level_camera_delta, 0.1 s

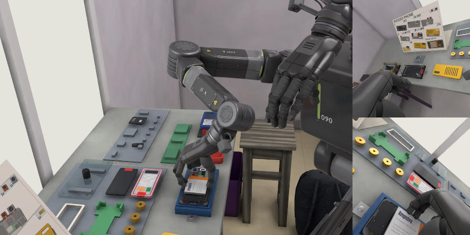R 9 613 829, -1 100 0, -98 -1 20, 51, tips 15 11 124, 24 78 125, 6 78 125, -10 43 56, -22 42 51. L 199 318 643, 0 100 0, 84 0 55, 96, tips 15 12 123, 21 -106 124, 4 -106 125, -13 -107 122, -28 -104 102. Base. Camera 660, -3 45 89, 100 7 0

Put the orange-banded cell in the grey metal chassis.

R501503500501500499485t501513499i499494500m500494499r500500500l500500500 L500500500 B500500500
